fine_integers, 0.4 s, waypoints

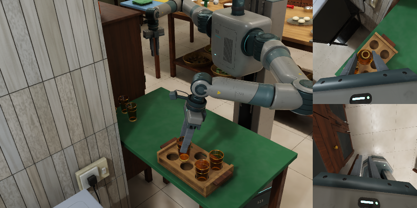R 291 -509 868, 0 0 -100, -100 1 0, 22. L 610 425 899, 24 -11 -96, -41 -91 0, 55. Base. Camera 1051 1236 1648, -33 -78 -52, -90 43 -7
29080,-50913,86777,-22110,22255,12,2192,60980,42512,89850,29902,-6491,4016,5508,0,0,0

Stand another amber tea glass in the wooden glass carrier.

29078,-50947,86759,-22104,22250,22,2192,60677,43810,87636,29863,-6618,3995,5225,1,1,1
